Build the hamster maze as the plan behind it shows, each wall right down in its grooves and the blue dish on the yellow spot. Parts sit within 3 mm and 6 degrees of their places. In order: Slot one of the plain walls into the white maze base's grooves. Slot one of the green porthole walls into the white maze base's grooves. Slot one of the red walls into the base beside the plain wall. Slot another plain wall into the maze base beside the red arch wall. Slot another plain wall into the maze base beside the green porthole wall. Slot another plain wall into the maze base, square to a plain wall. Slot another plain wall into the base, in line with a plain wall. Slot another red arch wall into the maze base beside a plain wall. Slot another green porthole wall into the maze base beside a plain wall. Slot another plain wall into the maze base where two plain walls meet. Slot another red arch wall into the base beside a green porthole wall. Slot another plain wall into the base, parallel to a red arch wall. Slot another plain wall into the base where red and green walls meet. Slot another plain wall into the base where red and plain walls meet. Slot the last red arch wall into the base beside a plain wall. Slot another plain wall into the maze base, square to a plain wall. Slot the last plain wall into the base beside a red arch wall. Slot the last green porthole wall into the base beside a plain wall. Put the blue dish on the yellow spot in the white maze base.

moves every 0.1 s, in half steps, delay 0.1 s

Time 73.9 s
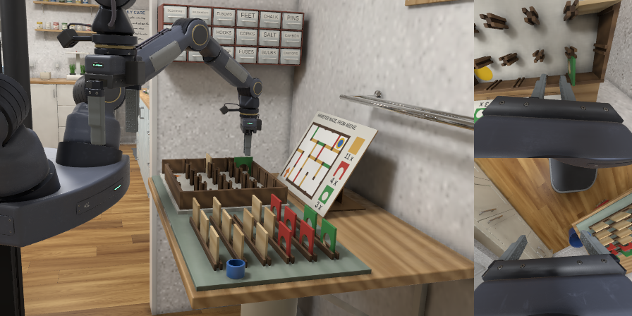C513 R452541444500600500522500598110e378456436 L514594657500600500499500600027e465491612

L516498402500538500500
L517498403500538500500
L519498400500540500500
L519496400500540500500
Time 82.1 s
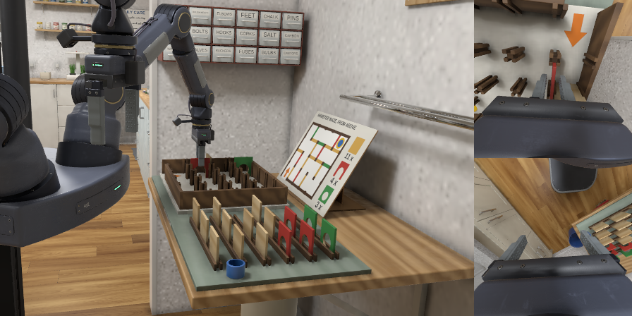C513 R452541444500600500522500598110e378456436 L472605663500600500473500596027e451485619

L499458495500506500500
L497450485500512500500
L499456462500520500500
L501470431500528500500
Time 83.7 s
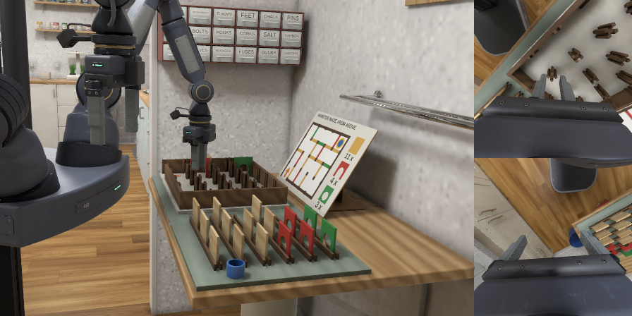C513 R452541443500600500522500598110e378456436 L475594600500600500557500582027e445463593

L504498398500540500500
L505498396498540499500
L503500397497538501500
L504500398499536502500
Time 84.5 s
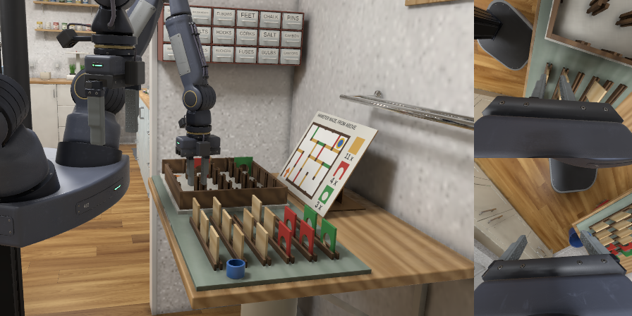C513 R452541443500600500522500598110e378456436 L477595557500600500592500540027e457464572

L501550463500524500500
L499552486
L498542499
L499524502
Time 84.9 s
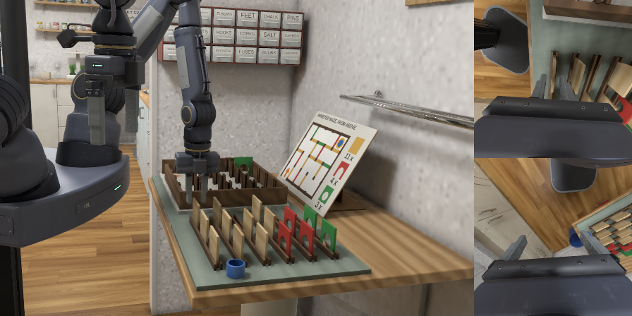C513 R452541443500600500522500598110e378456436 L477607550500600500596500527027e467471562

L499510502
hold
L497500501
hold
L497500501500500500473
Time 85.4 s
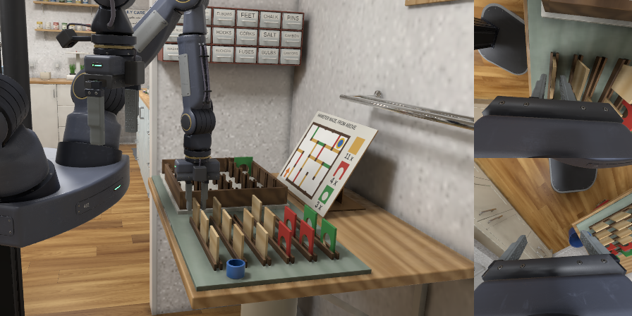C513 R452541443500600500522500598110e378456436 L477608550500600500596500527027e468472560

hold
hold
hold
hold
hold
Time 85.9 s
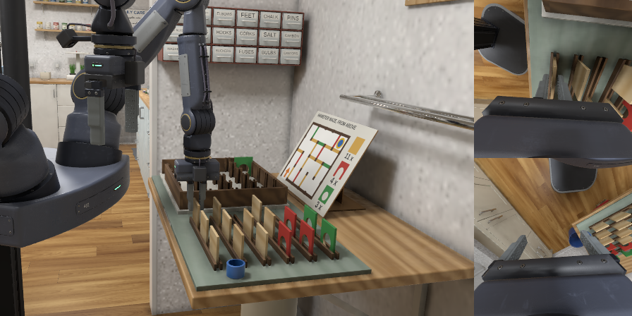C513 R452541443500600500522500598110e378456436 L477608550500600500596500527006e468472560

L500498500
L500486500
L499470502
L497442505500490500500
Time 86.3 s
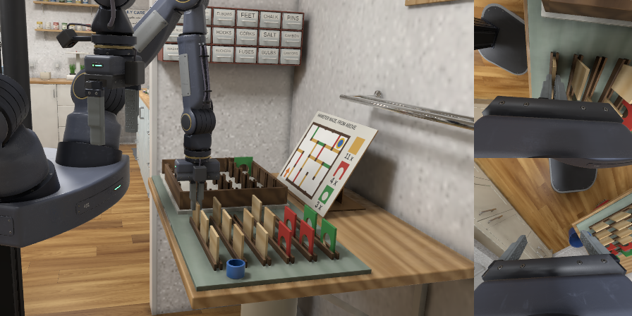C513 R452541443500600500522500598110e378456436 L477606550500600500596500527005e466470563

L496416511500478500500
L491402532500468500500
L484408555500462500500
L479434578500460500500
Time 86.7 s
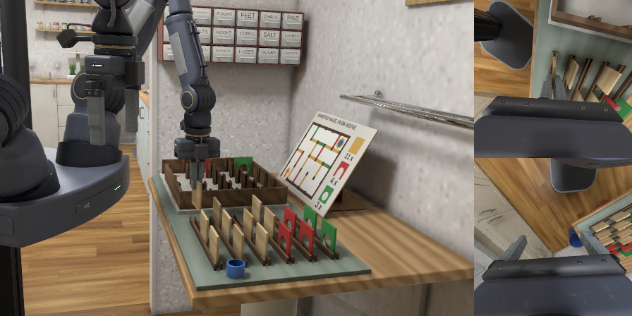C513 R451541443500600500522500598110e378456436 L476589555500600500590500543005e446459578

L476460595500462500500
L473482605500462500500
L472494611500460500500
L473500609502460501500
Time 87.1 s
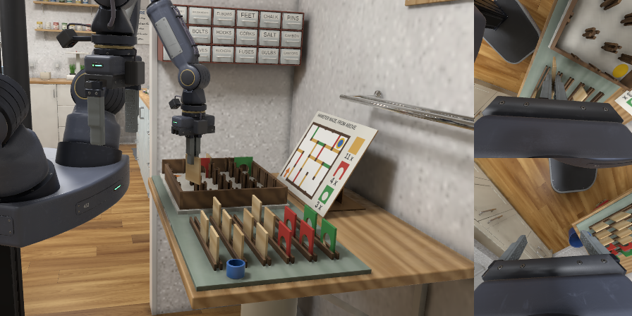C513 R452541443500600500522500598110e378456436 L472582575500600499574500567005e431456588

L473500609502460501500
L473500609502460501500
L472500614500460500500
L472500611502460501500
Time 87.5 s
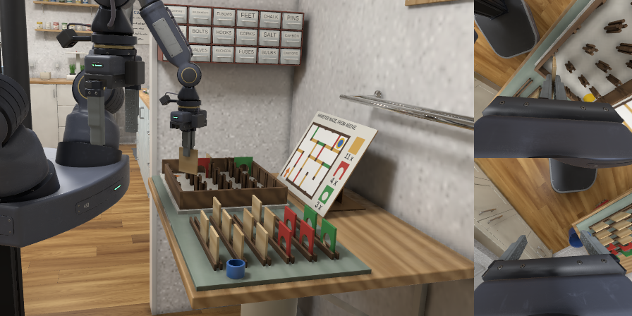C513 R452541443500600500522500598110e378456436 L466582598500600499551501586005e426456591

L473500609502460501500
L472500611502460501500
L472498611500460500500
L472498611501460498500
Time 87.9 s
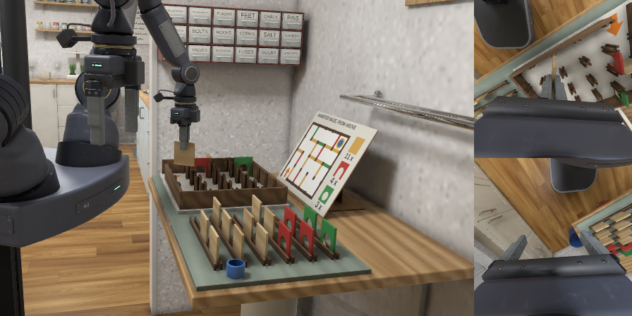C513 R452541443500600500522500598110e378456436 L461582621500600499525501597005e429458594

L472500611502460501500
L472500611502460501500
L473502609500462500500
L476504592501462498500
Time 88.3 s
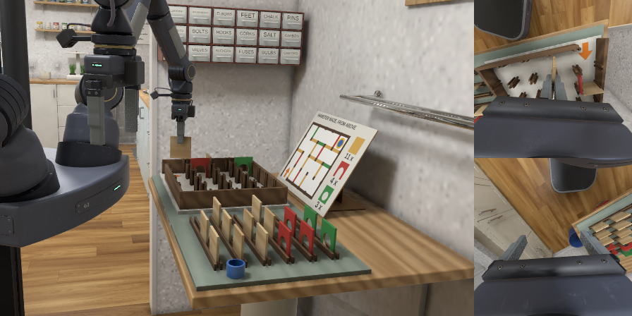C513 R452541444500600500522500598110e378456436 L456582645500600499496501600005e437464601

L482508570503462499500
L488510540502472501500
L494514515
L497512501
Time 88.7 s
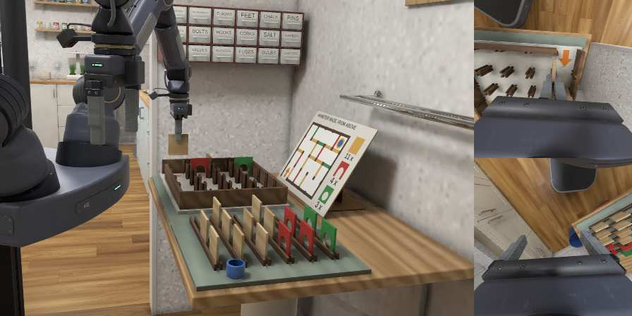C513 R452541444500600500522500598110e378456436 L452584658500600499473500596005e442468606

L499506497
L498502499
hold
hold
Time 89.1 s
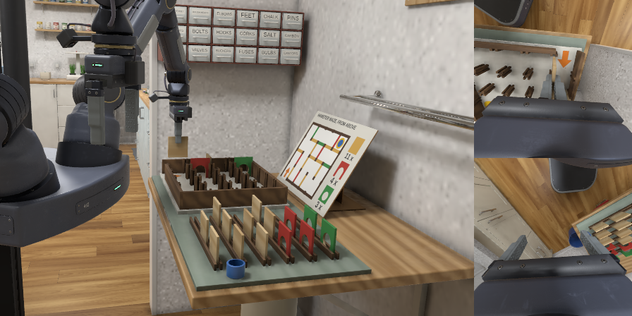C513 R452541444500600500522500598110e378456436 L452586658500600500473500596005e442469606

hold
L499500497
L499506497
L498516499
L498524499
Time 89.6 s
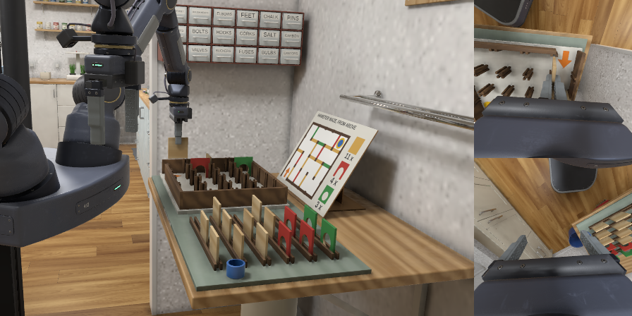C513 R452541444500600500522500598110e378456436 L452587658500600500473500596005e443470607

L498530499
L498532499
L498538499
L498546499
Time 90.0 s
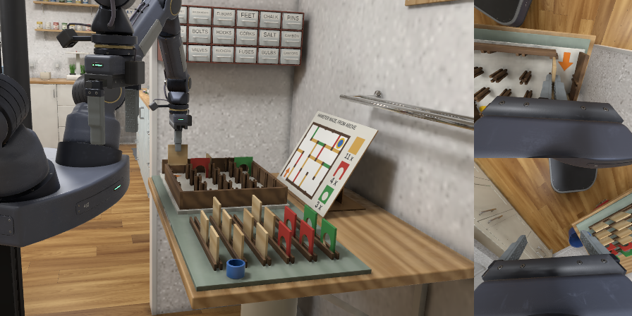C513 R452541444500600500522500598110e378456436 L453595658500600500473500596005e446474611

L498548499
L498542499
L498532499
L498518499
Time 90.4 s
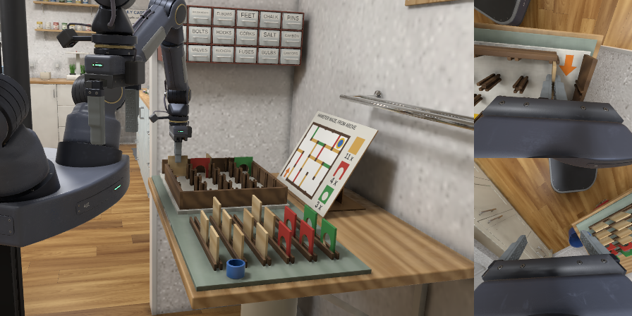C513 R452541444500600500522500598110e378456436 L453604658500600499473500596005e449480615

L498508499501500498514
hold
L498500499500500500500
hold
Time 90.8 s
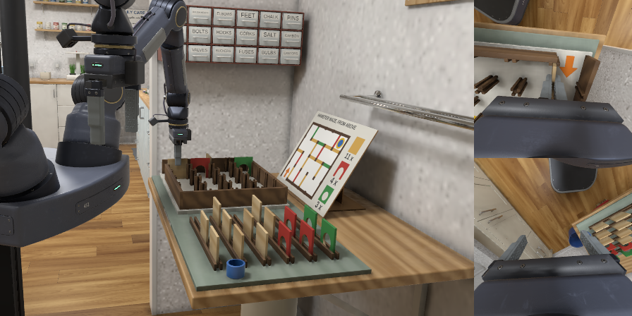C513 R452541444500600500522500598110e378456436 L452605658500600500473500596005e449480616

hold
hold
hold
hold
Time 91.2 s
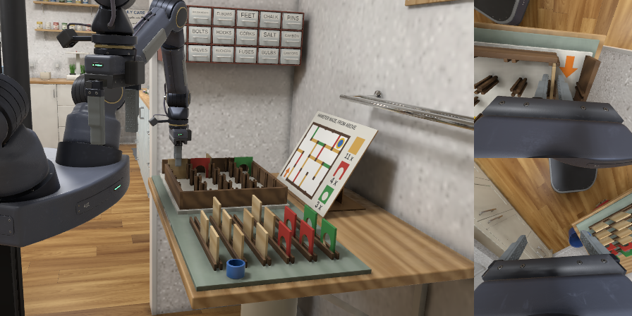C513 R452541444500600500522500598110e378456436 L452605658500600500473500596019e449481616

L499496497500500500508
L498486499
L498472499
L503458495500504500500
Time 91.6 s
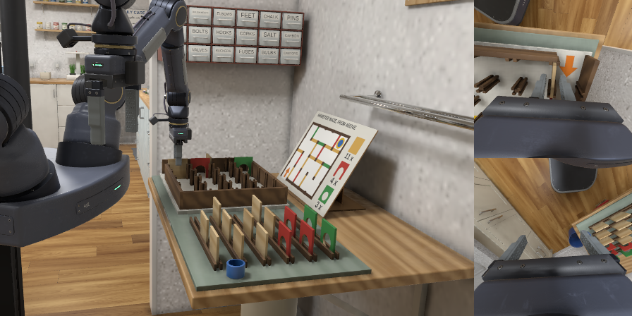C513 R452541444500600500522500598110e378456436 L453603658500600500473500596027e448479615

L507452488500510500500
L519458467500520500500
L536472442500528500500
L552484424500534500500
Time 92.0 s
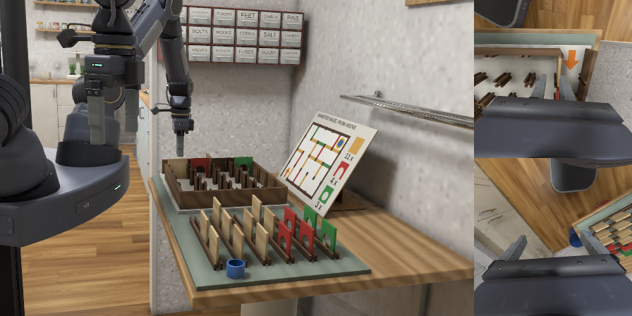C513 R452541444500600500522500598110e378456436 L457595651500600500487500599027e446472608

L556494417500536500500
L558498413500536500500
L559498412500538500500
L559498412498540499500
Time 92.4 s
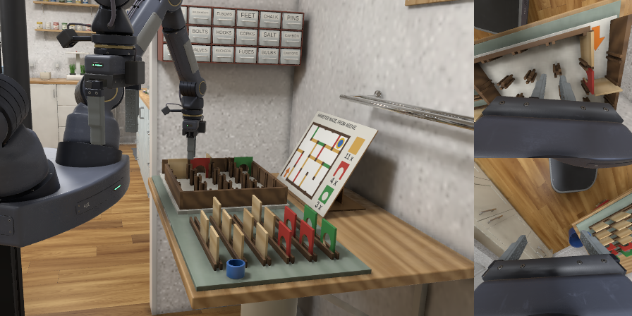C513 R452541444500600500522500598110e378456436 L469594633500600500513500599027e447468600

L558500413498538499500
L559500412500540500500
L558500413500540500500
L559498412500540500500
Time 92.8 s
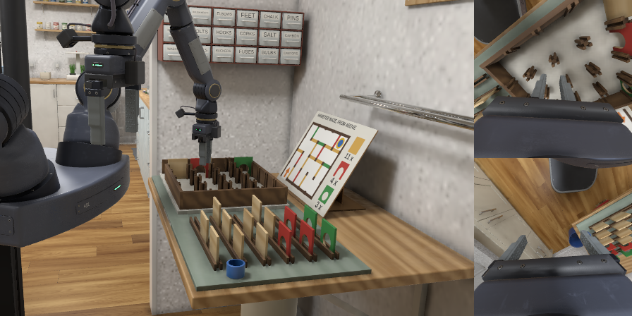C513 R452541443500600500522500598110e378456436 L482594615499600500541500591027e451467593

L557498415498538499500
L557498415498540499500
L558498413498540499500
L559498412501540498500
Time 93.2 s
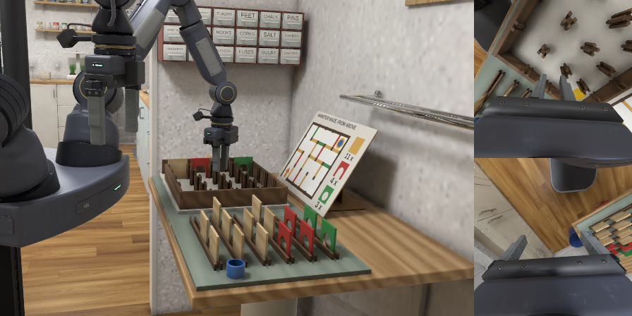C513 R452541443500600500522500598110e378456436 L494594596500600500566501575027e457467586

L557498415501538498500
L557498415500538500500
L558498413498538499500
L558504413498536499500
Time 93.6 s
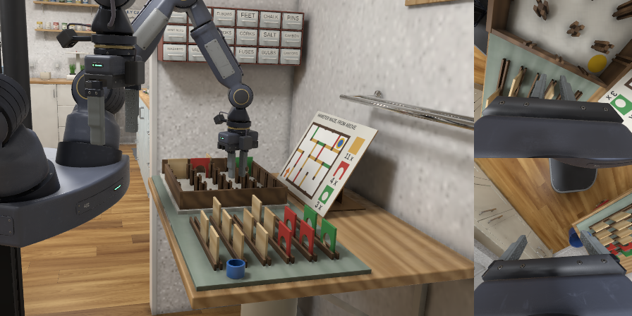C513 R452541443500600500522500598110e378456436 L507594578500600500584500554027e463470578

L558510413500536500500
L547524428500536500500
L533538448498534499500
L518550473498522499500
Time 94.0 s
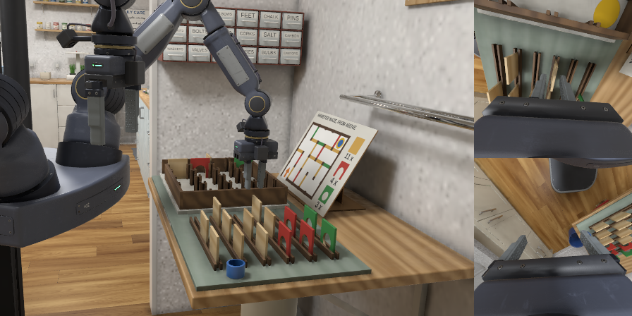C513 R452541443500600500522500598110e378456436 L517599563499600500595501531027e472476571

L505552491
L500542500
L497524501
L497510501
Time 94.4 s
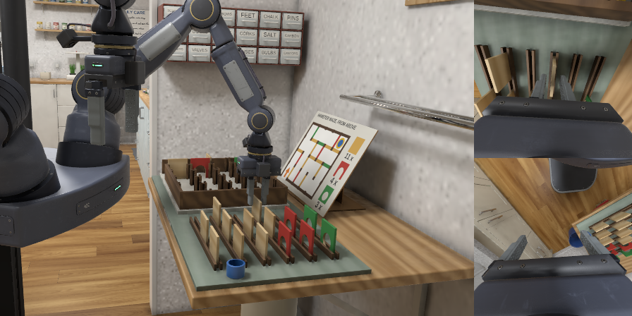C513 R452541443500600500522500598110e378456436 L518608562500600500596500527027e477482570

L497504501
hold
hold
L500498500500500500473
hold
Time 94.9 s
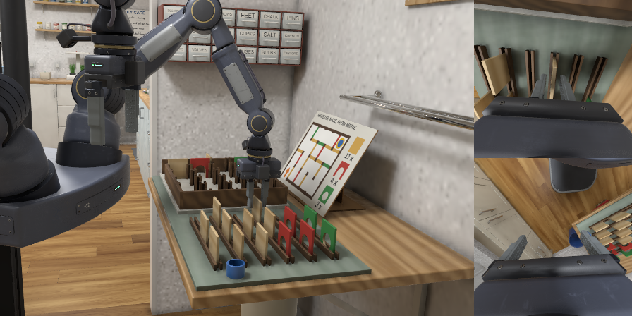C513 R452541443500600500522500598110e378456436 L518608562500600500596500527027e478483570

L498498499
hold
hold
hold
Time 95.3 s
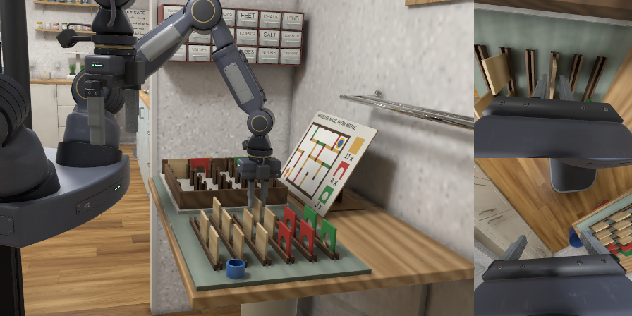C513 R452541443500600500522500598110e378456436 L518608561500600500596500527009e478483570

hold
hold
hold
L497486501
L497468501
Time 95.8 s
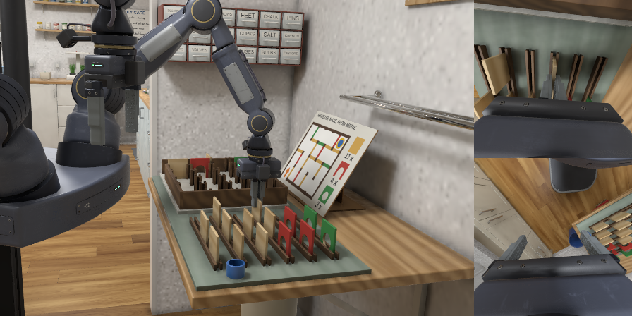C513 R452541443500600500522500598110e378456436 L518608562500600500596500527005e477482570

L497440505
L497412512
L494402534
L489408558
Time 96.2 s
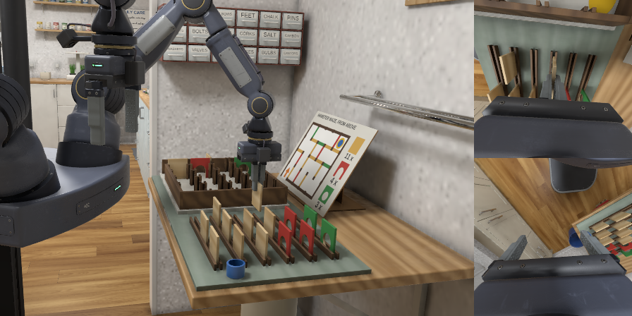C513 R452541443500600500522500598110e378456436 L517592565500600500596500527005e468473574

L485436584
L482464601
L482484610
L480494616
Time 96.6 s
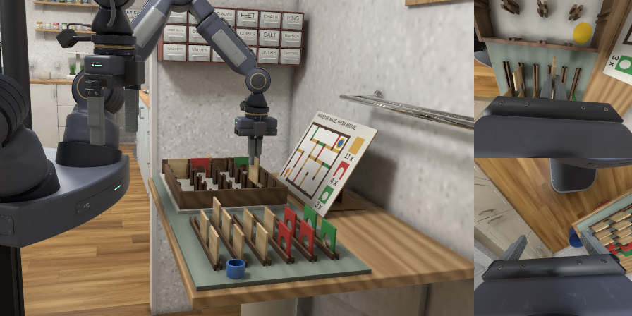C513 R452541443500600500522500598110e378456436 L514582584500600499596500527005e459468584

L480498616
L482500613
L482500613
L481498612
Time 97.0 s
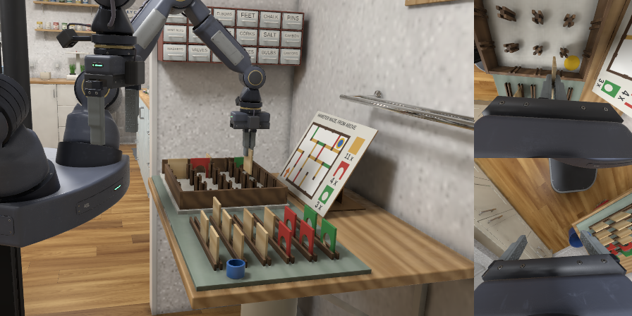C513 R452541443500600500522500598110e378456436 L511582608500600499596501527005e456470594

L479498615
L481498614
L481500614
L481498612
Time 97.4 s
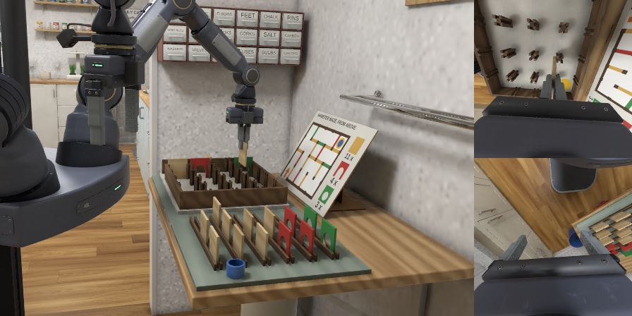C513 R452541444500600500522500598110e378456436 L508582633500600499596501527005e455474602

L480500613
L481500612
L484504595
L487506574
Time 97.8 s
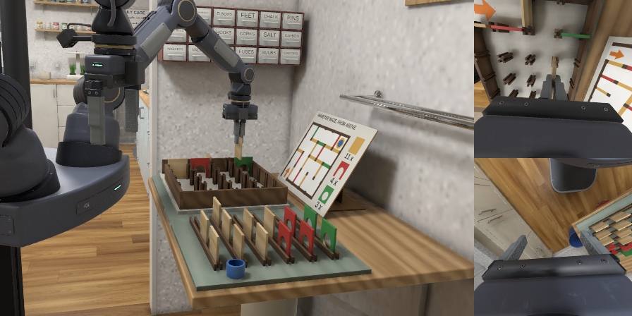C513 R452541444500600500522500598110e378456436 L504583656500600499596501527005e456482612

L492510542
L495512516
L497510501
L497506498
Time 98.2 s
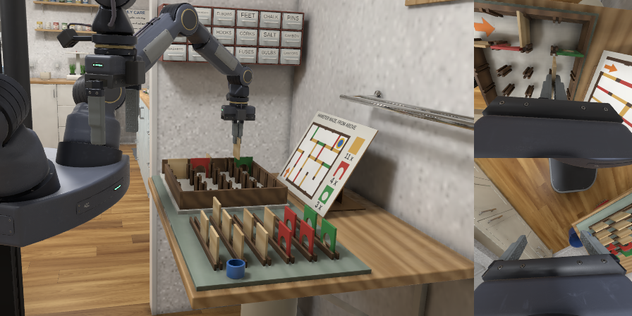C513 R452541444500600500522500598110e378456436 L504586661500600499596501527005e457485614

L497502498
hold
L498498499
hold
hold
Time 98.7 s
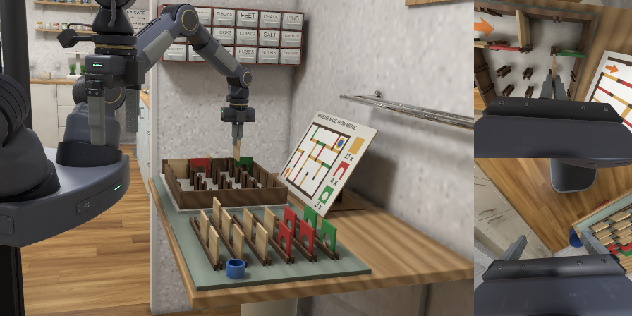C513 R452541444500600500522500598110e378456436 L504586661500600499596501527005e457486615

L498502499
L498508499
L498516499
L498524499
L497532498
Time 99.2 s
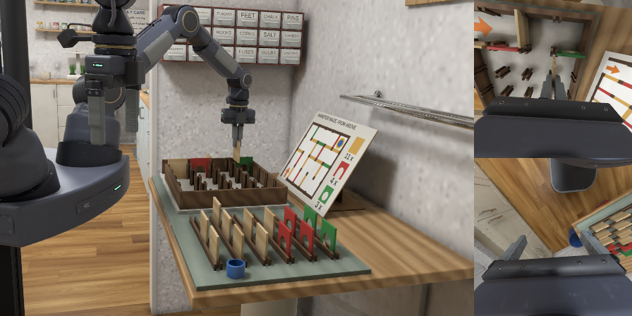C513 R452541444500600500522500598110e378456436 L504589661500600499596501527005e458488615

L497536498
L497540498
L498546499
L498544499
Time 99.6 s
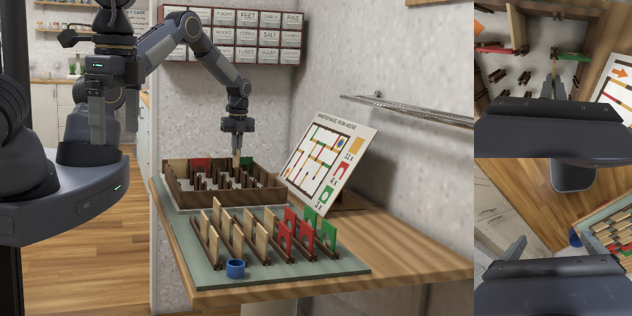C513 R452541444500600500522500598110e378456436 L504598661499600499596501527005e460492617

L498538499
L498526499
L498512499501502498514
L498502499
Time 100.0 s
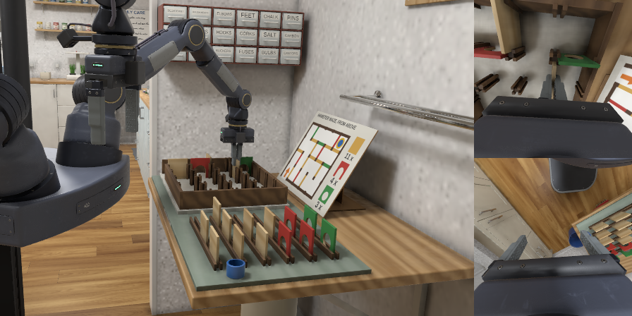C513 R452541444500600500522500598110e378456436 L504605661500600499596500527005e462496619

hold
hold
hold
L497498498
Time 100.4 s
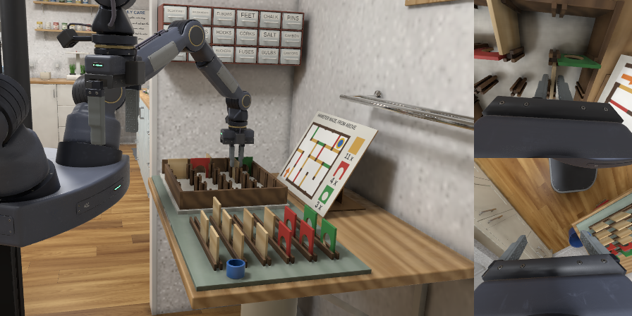C513 R452541444500600500522500598110e378456436 L504606661500600500596500526019e462496619

hold
hold
L498496499500500500508
L498486499
L498472499
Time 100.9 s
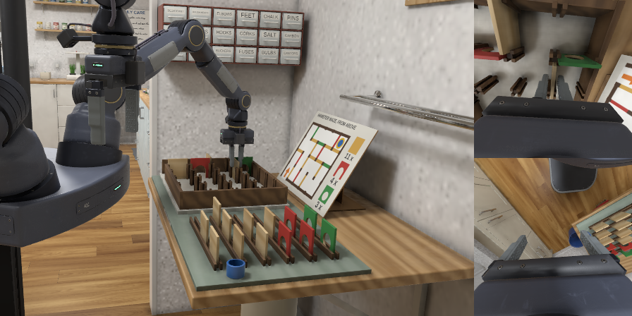C513 R452541444500600500522500598110e378456436 L504605661500600500596500526019e461496619

L497456494
L496448486
L495454462
L490470431
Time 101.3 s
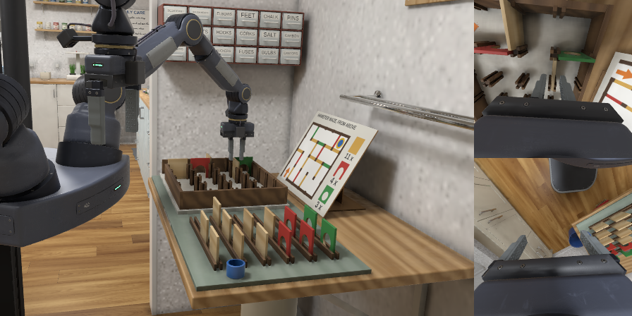C513 R452541444500600500522500598110e378456436 L503596658500600500596500526027e459488616

L489484405
L486492394
L486496390
L486498394
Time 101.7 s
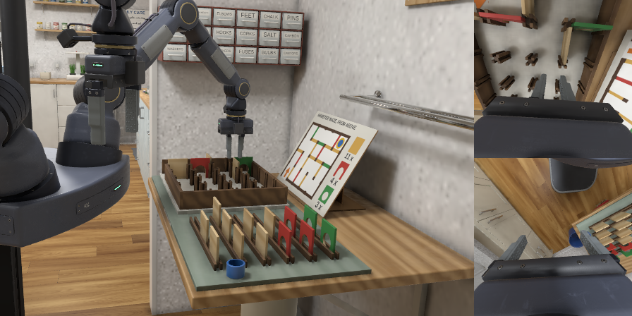C513 R452541444500600500522500598110e378456436 L501594640500600500596500526027e456478607

L486498390
L485498391
L485498391
L487498392
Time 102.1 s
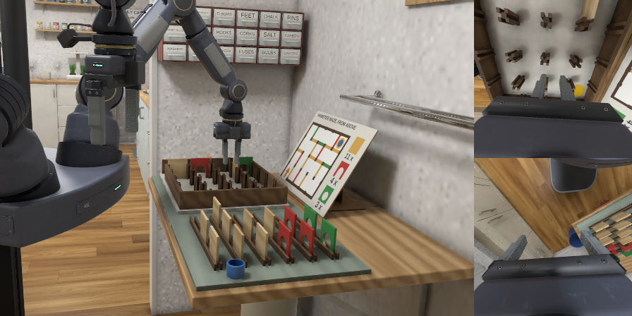C513 R452541444500600500522500598110e378456436 L498594617500600500596500526027e455471598

L486498394
L485498391
L487498392
L487498392
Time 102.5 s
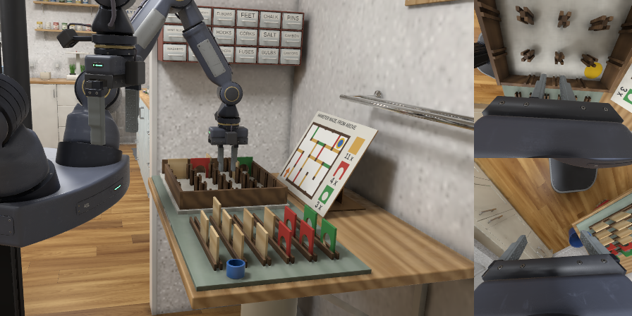C513 R452541443500600500522500598110e378456436 L496594595500600500596500526027e456467589

L486498390
L485498391
L486504394
L488510395
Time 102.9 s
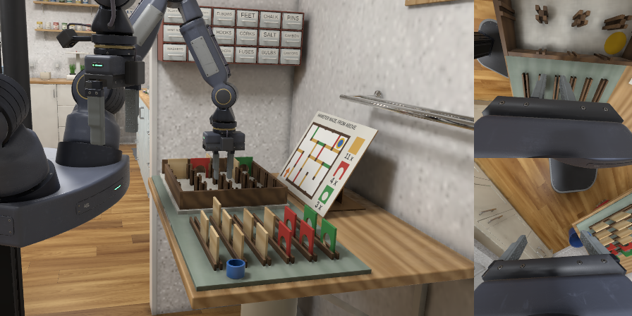C513 R452541443500600500522500598110e378456436 L493594572500600500596500526027e458465577

L488524410
L490538434
L494550464
L498554487
